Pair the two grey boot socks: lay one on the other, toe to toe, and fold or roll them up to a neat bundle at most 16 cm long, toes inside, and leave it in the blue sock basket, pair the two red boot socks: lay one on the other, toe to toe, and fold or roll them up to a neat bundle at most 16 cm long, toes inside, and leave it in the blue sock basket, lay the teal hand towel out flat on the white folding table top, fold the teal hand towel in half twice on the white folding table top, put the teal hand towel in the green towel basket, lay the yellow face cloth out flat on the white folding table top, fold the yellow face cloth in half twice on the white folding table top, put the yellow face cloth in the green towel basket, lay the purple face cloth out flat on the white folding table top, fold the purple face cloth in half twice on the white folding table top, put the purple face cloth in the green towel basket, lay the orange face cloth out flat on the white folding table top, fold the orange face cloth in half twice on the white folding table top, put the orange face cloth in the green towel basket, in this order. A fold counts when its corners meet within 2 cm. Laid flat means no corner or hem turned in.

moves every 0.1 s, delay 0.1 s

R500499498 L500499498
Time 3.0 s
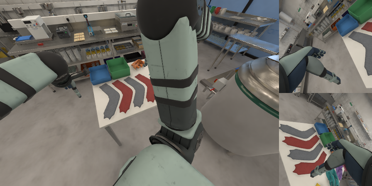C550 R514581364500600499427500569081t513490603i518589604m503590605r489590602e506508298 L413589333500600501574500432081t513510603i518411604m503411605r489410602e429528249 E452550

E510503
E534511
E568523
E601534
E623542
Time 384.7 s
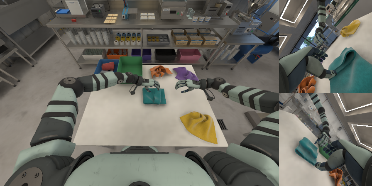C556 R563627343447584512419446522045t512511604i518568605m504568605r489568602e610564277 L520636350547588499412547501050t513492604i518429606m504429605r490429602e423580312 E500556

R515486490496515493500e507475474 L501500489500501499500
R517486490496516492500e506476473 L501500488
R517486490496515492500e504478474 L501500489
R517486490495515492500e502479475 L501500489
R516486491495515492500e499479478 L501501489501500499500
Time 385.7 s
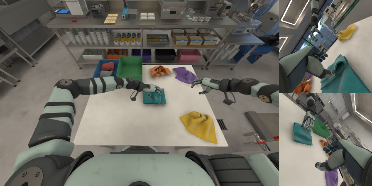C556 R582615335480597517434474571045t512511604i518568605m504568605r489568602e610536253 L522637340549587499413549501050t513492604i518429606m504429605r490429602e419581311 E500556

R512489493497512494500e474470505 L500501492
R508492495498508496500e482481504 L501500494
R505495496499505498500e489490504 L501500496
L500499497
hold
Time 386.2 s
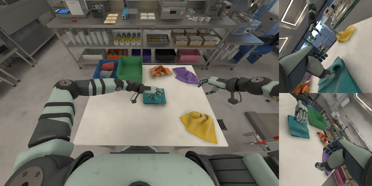C556 R588611332490598515445482582045t512511604i518568605m504568605r489568602e599522254 L522637337550587499413550501050t513492604i518429606m504429605r490429602e419582311 E500556

R499499499 L499499499
hold
hold
hold
R498499499
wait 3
L499500499500500499500
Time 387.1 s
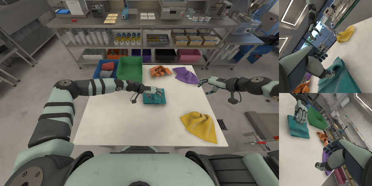C556 R588611332490598515445482582045t512511604i518568605m504568605r489568602e598522254 L522637337550587499413550501050t513492604i518429606m504429605r490429602e419582311 E500556

L499500499500500497500
L499501499500500495500
L499503499500500494500
L499503499500500492500
L501503499500500490500
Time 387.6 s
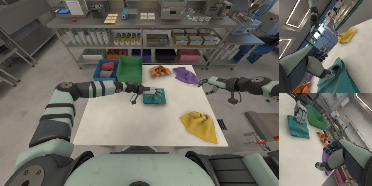C556 R588611332490598515445482582045t512511604i518568605m504568605r489568602e598522254 L523638337556583499417556501050t513492604i518429606m504429605r490429602e418585310 E500556

L505503499500500490500
L509502499500500491500
L511501499500500494500
L511500498
L509497499500499501500
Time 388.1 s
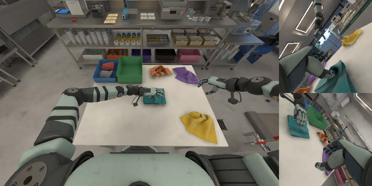C556 R588611332490598515445482582045t512511604i518568605m504568605r489568602e598522254 L527639337567574499426567501050t513492604i518429606m504429605r490429602e419593309 E500556

L507494499500499502500e505499502
L505490499501500503500
L505488499501500504500
L506488500500500506500
L508490500500500507500
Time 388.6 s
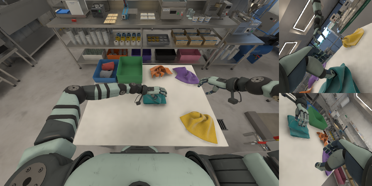C556 R588611332490598515445482582045t512511604i518568605m504568605r489568602e598522254 L531635337563578500422563501050t513492604i518429606m504429605r490429602e422590310 E500556

L508492500500500506500
L507494500500500505500
L505495500500500504500
L503497499500500503500
hold
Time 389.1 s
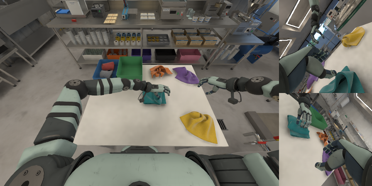C556 R587611332490598515445482582045t512511604i518568605m504568605r489568602e598522254 L535632337555583499417555501050t513492604i518429606m504429605r490429602e426584313 E500556

hold
L499499499
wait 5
L498499498
L496498497501498499500
L493497496501496498500
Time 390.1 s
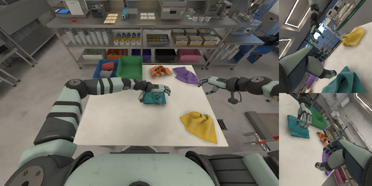C556 R587611332490598515445482581045t512511604i518568605m504568605r489568602e598522254 L535632337555584499416555501050t513492604i518429606m504429605r490429602e427583313 E500556

L490497494500494497500
L489497493500492496500
L488498493500491496500
L488499493501491496500
L488500493501491496500
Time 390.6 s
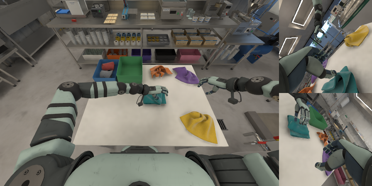C556 R587611332490598515445482581045t512511604i518568605m504568605r489568602e598522254 L530631335559581506420559491050t513492604i518429606m504429605r490429602e419585310 E500556

L489500494501491496500
L489501494501491496500e487514491
L489503494501491496500e486515490
L489505495501491496500e489514491
L491506496501491496500e491516491
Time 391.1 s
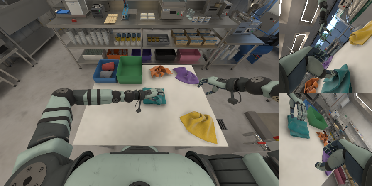C556 R588611332490598515445482581045t512511604i518568605m504568605r489568602e598522254 L525632332562576518426564480050t513492604i518429606m504429605r490429602e411591306 E500556

L492507496501491496500
L495507496502491496500
L497508498502491496500
L501510500502492496500
L503511503501493497500
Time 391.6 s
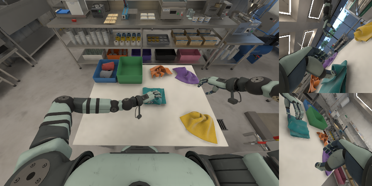C556 R588611332490598515445482581045t512511604i518568605m504568605r489568602e598522254 L522636331563572530435570470050t513492604i518429606m504429605r490429602e408600302 E500556

L506508504501495498500
L507503505
L508501506
L508500506
L506500503
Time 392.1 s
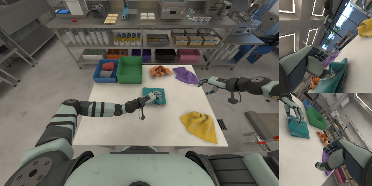C556 R588611332490598515445482582045t512511604i518568605m504568605r489568602e598522254 L525639334563569535439572466050t513492604i518429606m504429605r490429602e413606302 E500556

L504499502
hold
hold
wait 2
L500499499t500503500i500497500m500497500r500496500
L501499500t500507500i500493500m500493500r500493500
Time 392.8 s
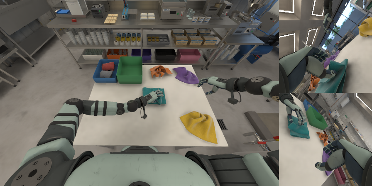C556 R588611332490598515445482581045t512511604i518568605m504568605r489568602e598522254 L527639336563569535439572466050t513492604i518429606m504429605r490429602e415606302 E500556

L503499501499501501500t500510500i500491500m500491500r500491500
L505499501499502501500
L506499501499502502500t500504500
L507498501499502502500
L508497502499502502500
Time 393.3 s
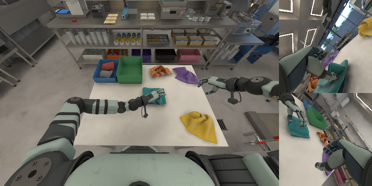C556 R588611332490598515445482582045t512511604i518568605m504568605r489568602e598522254 L530639336562571533438571466069t513502604i518420606m504420605r490420603e417604304 E500556

L508498502499502502500
L507498502499502502500
L507497503499503502500
L507497503499503502500
L508497502499503503500e508495504
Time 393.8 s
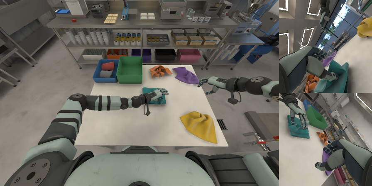C556 R587611332490598515445482582045t512511604i518568605m504568605r489568602e598522254 L534639338561574529434567468070t512502605i518420606m504420605r490420603e421601307 E500556

L507497502499503503500
L507498502499504503500
L508498503499504503500
L507498504498504504500
L506498503498504504500
